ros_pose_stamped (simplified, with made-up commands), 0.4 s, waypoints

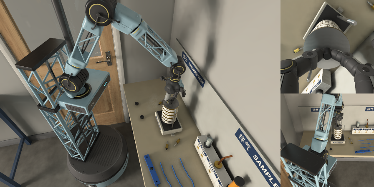R 652 119 255, 0 1 -100, 49 87 1, 12, tips 0 -19 175, 30 95 176, 0 16 178, -30 95 177. Base. Camera 689 -664 1093, -21 67 -71, 96 28 -2
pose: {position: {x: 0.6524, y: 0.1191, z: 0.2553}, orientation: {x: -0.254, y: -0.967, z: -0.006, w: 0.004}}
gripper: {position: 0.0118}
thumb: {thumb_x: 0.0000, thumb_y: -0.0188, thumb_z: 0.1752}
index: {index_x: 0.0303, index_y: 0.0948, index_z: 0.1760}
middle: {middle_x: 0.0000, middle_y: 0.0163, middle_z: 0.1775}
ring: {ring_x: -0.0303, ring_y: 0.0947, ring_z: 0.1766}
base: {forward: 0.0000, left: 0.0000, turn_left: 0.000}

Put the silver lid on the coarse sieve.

pose: {position: {x: 0.6525, y: 0.1192, z: 0.2532}, orientation: {x: -0.254, y: -0.967, z: -0.006, w: 0.003}}
gripper: {position: 0.0149}
thumb: {thumb_x: 0.0000, thumb_y: -0.0210, thumb_z: 0.1755}
index: {index_x: 0.0303, index_y: 0.0945, index_z: 0.1762}
middle: {middle_x: 0.0000, middle_y: 0.0182, middle_z: 0.1777}
base: {forward: 0.0001, left: 0.0000, turn_left: 0.000}
